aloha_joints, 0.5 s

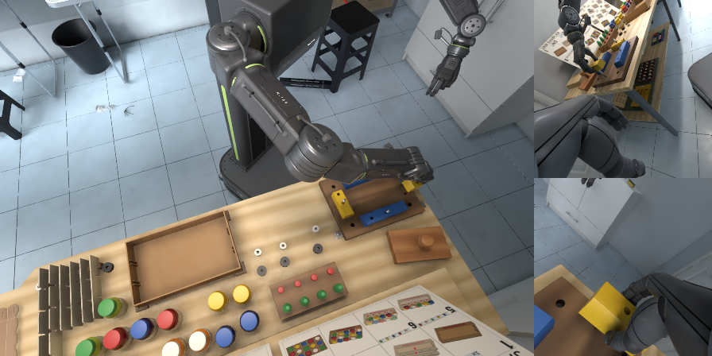R joints 84 18 -113 74 98 -27 -9, 573 18 51, -1 1 -100, 48 88 0, 32, tips 13 17 105, 20 61 106, 6 61 105, -9 35 47, -18 35 43. L joints 87 74 -112 86 132 -54 -86, 459 381 75, 0 1 -100, -25 97 1, 50, tips 13 -8 105, 20 -71 105, 5 -70 106, -8 -34 55, -18 -33 50. Torso joints 676. Base. Camera 497 -561 845, -29 33 -90, 76 65 -1
[1.513, 1.295, -1.959, 1.493, 2.309, -0.945, -1.500, 0.62, 0.013, -0.008, 0.105, 0.020, -0.071, 0.105, 0.005, -0.070, 0.106, -0.008, -0.034, 0.055, -0.018, -0.033, 0.050, 1.469, 0.314, -1.976, 1.290, 1.716, -0.478, -0.161, 0.40, 0.013, 0.017, 0.105, 0.020, 0.061, 0.106, 0.006, 0.061, 0.105, -0.009, 0.035, 0.047, -0.018, 0.035, 0.043, 0.676, 0.000, 0.000, 0.000]

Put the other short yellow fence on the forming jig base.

[1.513, 1.295, -1.959, 1.493, 2.309, -0.945, -1.500, 0.63, 0.013, -0.008, 0.105, 0.020, -0.070, 0.105, 0.005, -0.070, 0.106, -0.008, -0.034, 0.055, -0.017, -0.033, 0.050, 1.436, 0.304, -1.973, 1.263, 1.710, -0.465, -0.180, 0.22, 0.015, 0.037, 0.099, 0.019, 0.051, 0.104, 0.005, 0.051, 0.102, -0.009, 0.035, 0.047, -0.018, 0.035, 0.043, 0.676, 0.000, 0.000, 0.000]
